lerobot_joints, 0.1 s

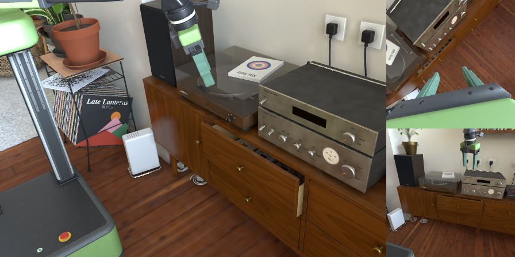R joints -36 184 11 -77 -24, 634 490 540, 7 28 -96, 86 -51 -9, 67. Torso joints 689. Camera 1337 -6 920, -72 44 -53, 58 81 -10
{"j1.pos": -36.5, "j2.pos": 184.4, "j3.pos": 10.9, "j4.pos": -77.1, "j5.pos": -23.5, "grip.pos": 61, "t1.pos": 689.0}

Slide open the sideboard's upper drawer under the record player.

{"j1.pos": -39.4, "j2.pos": 181.2, "j3.pos": 14.1, "j4.pos": -75.0, "j5.pos": -32.5, "grip.pos": 56, "t1.pos": 688.8}
